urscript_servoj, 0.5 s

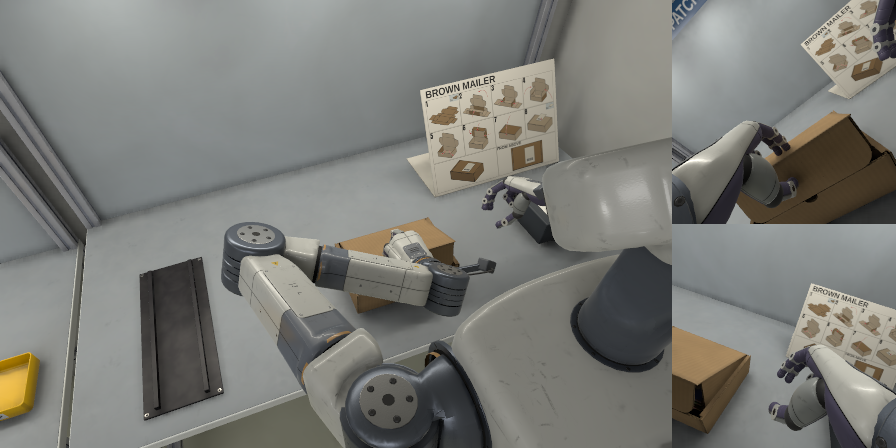R joints 16 71 -26 134 43 -53 67, 467 -222 153, 15 39 -91, 99 -4 14, 36, tips 15 21 124, 24 72 125, 6 73 125, -10 40 66, -21 39 59. L joints 81 19 -111 132 12 -105 114, 442 12 127, 41 -1 -91, -91 1 -41, 41, tips 14 -22 123, 24 -77 126, 6 -79 126, -10 -41 63, -22 -40 56. Torso joints 671. Base. Camera -62 303 868, 65 -18 -74, -33 -94 -5
servoj([0.2791, 1.2322, -0.4623, 2.3462, 0.7529, -0.9251, 1.1654]) # right
rq_move(159) # right
set_thumb([0.015, 0.021, 0.124]) # right
set_index([0.024, 0.072, 0.125]) # right
set_middle([0.006, 0.073, 0.125]) # right
set_ring([-0.010, 0.040, 0.066]) # right
set_little([-0.021, 0.039, 0.059]) # right
servoj([1.4165, 0.3332, -1.9360, 2.2957, 0.2179, -1.8381, 1.9855]) # left
rq_move(146) # left
set_thumb([0.014, -0.022, 0.123]) # left
set_index([0.024, -0.077, 0.126]) # left
set_middle([0.006, -0.079, 0.126]) # left
set_ring([-0.010, -0.041, 0.063]) # left
set_little([-0.022, -0.040, 0.056]) # left
set_torso([0.671])
set_base([0.000, 0.000, 0.0000])

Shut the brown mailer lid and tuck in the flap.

servoj([0.2831, 1.2294, -0.4637, 2.3421, 0.7570, -0.9267, 1.1614]) # right
rq_move(160) # right
set_thumb([0.015, 0.022, 0.124]) # right
set_middle([0.006, 0.072, 0.125]) # right
servoj([1.4083, 0.3135, -1.9761, 2.2980, 0.1341, -1.8859, 1.9954]) # left
rq_move(196) # left
set_thumb([0.016, -0.027, 0.123]) # left
set_index([0.023, -0.068, 0.125]) # left
set_middle([0.006, -0.069, 0.124]) # left
set_little([-0.021, -0.040, 0.056]) # left
set_base([0.000, 0.000, -0.0001])
